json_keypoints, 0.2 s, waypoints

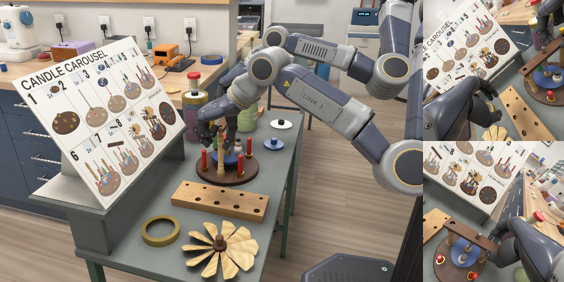R 524 0 981, 2 13 -99, 100 -8 1, 21, tips 15 27 124, 24 63 125, 6 63 125, -11 43 56, -22 42 51. L 513 229 993, 4 -2 -100, -98 22 -4, 29, tips 15 -25 124, 24 -69 125, 6 -69 125, -10 -40 66, -21 -39 59. Base. Camera 350 927 1380, 22 -85 -47, -97 -23 -2
{"right": {"points": [522.0, -16.1, 1100.0, 503.9, 1.6, 981.0, 544.5, -1.5, 981.3], "thumb": [15.2, 27.4, 124.2], "index": [23.7, 63.2, 125.4], "middle": [5.8, 63.0, 125.5], "ring": [-10.5, 42.5, 56.0], "little": [-22.1, 41.6, 51.3]}, "left": {"points": [509.0, 231.4, 1112.5, 489.6, 234.2, 991.6, 537.0, 223.8, 993.5], "thumb": [14.6, -25.4, 124.1], "index": [23.9, -68.9, 125.2], "middle": [5.8, -68.9, 124.8], "ring": [-10.2, -40.5, 66.0], "little": [-21.1, -39.3, 59.3]}, "base": [0.0, 0.0, 0.000]}

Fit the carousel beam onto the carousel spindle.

{"right": {"points": [522.3, -15.7, 1094.4, 511.7, 1.6, 975.4, 537.5, -0.4, 975.6], "thumb": [17.1, 46.6, 118.3], "index": [22.7, 53.8, 122.5], "middle": [5.5, 53.2, 121.8], "ring": [-10.8, 42.8, 55.8], "little": [-21.5, 41.2, 51.6]}, "left": {"points": [509.0, 231.2, 1112.6, 489.6, 234.3, 991.7, 537.1, 223.8, 993.6], "thumb": [14.7, -25.3, 124.2], "index": [23.9, -69.0, 125.1], "little": [-21.5, -39.3, 58.6]}, "base": [0.1, -0.1, 0.000]}
